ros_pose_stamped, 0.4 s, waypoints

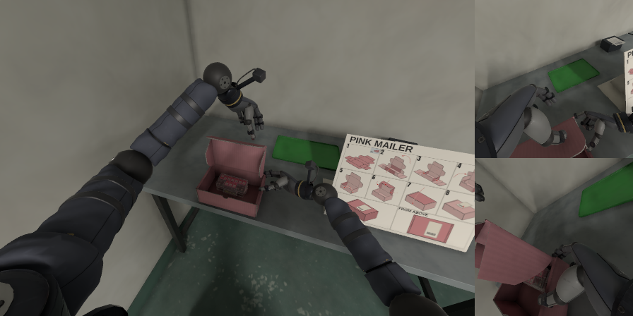R 610 73 74, -23 93 -29, 95 15 -26, 82, tips 16 -2 124, 24 95 126, 6 95 126, -10 40 66, -22 39 59. L 649 122 272, -13 -38 -92, -99 7 11, 60, tips 15 -10 124, 24 -84 125, 6 -84 125, -9 -40 66, -21 -39 59. Base. Head 17 41. Camera 129 25 600, 72 23 -65, 30 -95 0
right_pose: {position: {x: 0.6095, y: 0.0733, z: 0.0741}, orientation: {x: -0.579, y: -0.558, z: -0.299, w: 0.514}}
right_gripper: {position: 0.0816}
right_thumb: {thumb_x: 0.0162, thumb_y: -0.0018, thumb_z: 0.1243}
right_index: {index_x: 0.0236, index_y: 0.0949, index_z: 0.1256}
right_middle: {middle_x: 0.0064, middle_y: 0.0949, middle_z: 0.1256}
right_ring: {ring_x: -0.0098, ring_y: 0.0398, ring_z: 0.0660}
right_little: {little_x: -0.0216, little_y: 0.0393, little_z: 0.0590}
left_pose: {position: {x: 0.6494, y: 0.1222, z: 0.2715}, orientation: {x: 0.677, y: -0.707, z: 0.095, w: 0.182}}
left_gripper: {position: 0.0595}
left_thumb: {thumb_x: 0.0150, thumb_y: -0.0096, thumb_z: 0.1242}
left_index: {index_x: 0.0239, index_y: -0.0840, index_z: 0.1250}
left_middle: {middle_x: 0.0060, middle_y: -0.0843, middle_z: 0.1250}
left_ring: {ring_x: -0.0095, ring_y: -0.0404, ring_z: 0.0657}
left_little: {little_x: -0.0214, little_y: -0.0390, little_z: 0.0593}
base: {forward: 0.0000, left: 0.0000, turn_left: 0.000}
head: {pan: 0.305, tilt: 0.709}

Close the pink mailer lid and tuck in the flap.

right_pose: {position: {x: 0.6094, y: 0.0721, z: 0.0672}, orientation: {x: -0.579, y: -0.563, z: -0.300, w: 0.507}}
right_gripper: {position: 0.0668}
right_thumb: {thumb_x: -0.0008, thumb_y: 0.0063, thumb_z: 0.1233}
right_index: {index_x: 0.0236, index_y: 0.0951, index_z: 0.1256}
right_middle: {middle_x: 0.0064, middle_y: 0.0951, middle_z: 0.1256}
right_ring: {ring_x: -0.0099, ring_y: 0.0397, ring_z: 0.0661}
right_little: {little_x: -0.0214, little_y: 0.0393, little_z: 0.0590}
left_pose: {position: {x: 0.6213, y: 0.1239, z: 0.2440}, orientation: {x: 0.698, y: -0.684, z: 0.094, w: 0.192}}
left_gripper: {position: 0.0571}
left_thumb: {thumb_x: 0.0150, thumb_y: -0.0105, thumb_z: 0.1242}
left_index: {index_x: 0.0239, index_y: -0.0830, index_z: 0.1250}
left_middle: {middle_x: 0.0060, middle_y: -0.0827, middle_z: 0.1250}
left_ring: {ring_x: -0.0095, ring_y: -0.0404, ring_z: 0.0653}
left_little: {little_x: -0.0209, little_y: -0.0391, little_z: 0.0596}
